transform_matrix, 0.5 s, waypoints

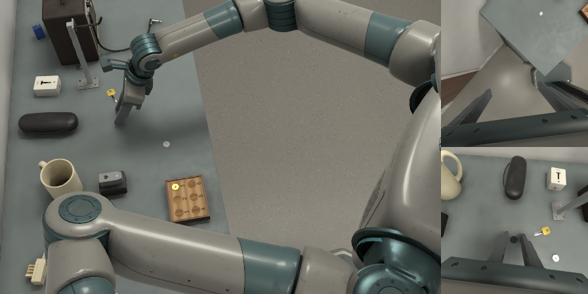R 812 -82 836, 36 22 -91, 52 -86 0, 34. L 229 531 1098, 0 0 -100, 0 -100 0, 128. Base. Camera 178 484 1909, 27 -47 -84, -88 -47 -1
right matrix: 0.775 0.518 0.363 0.812 0.469 -0.855 0.219 -0.082 0.424 0.000 -0.906 0.836; gripper: 0.034
left matrix: 1.000 0.000 -0.002 0.229 0.000 -1.000 -0.002 0.531 -0.002 0.002 -1.000 1.098; gripper: 0.128
base: 0.000 0.000 0.000

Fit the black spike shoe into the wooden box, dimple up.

right matrix: 0.775 0.518 0.362 0.812 0.470 -0.855 0.219 -0.082 0.423 0.000 -0.906 0.844; gripper: 0.016
left matrix: 1.000 0.000 -0.001 0.229 0.000 -1.000 -0.001 0.531 -0.001 0.001 -1.000 1.098
